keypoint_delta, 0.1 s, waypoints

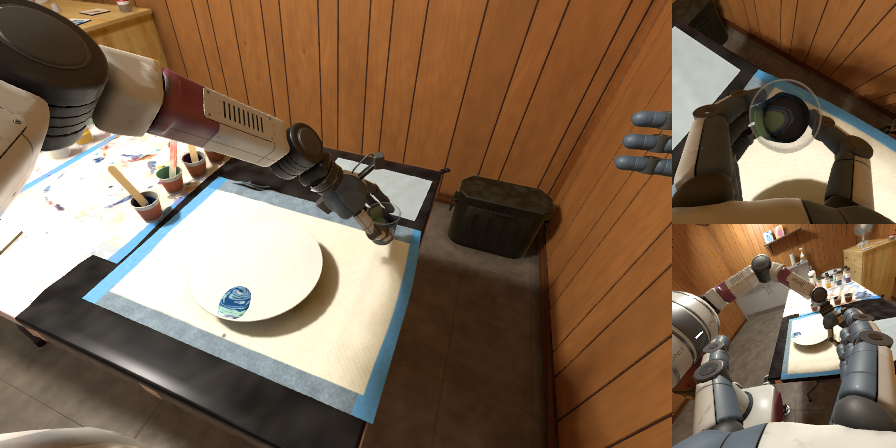R 302 163 251, -97 7 24, 25 26 93, 126, tips 0 -75 145, 23 74 147, 0 74 147, -23 74 147. L 91 461 495, 68 73 7, 10 0 -100, 48, tips 0 34 144, 23 -28 146, 0 -32 147, -23 -27 146. Camera 548, 0 68 73, 100 0 0

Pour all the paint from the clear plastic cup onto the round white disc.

R500500499500500501500500501 L479482499499499511503500482t500492499i500504499m500504500r500505499
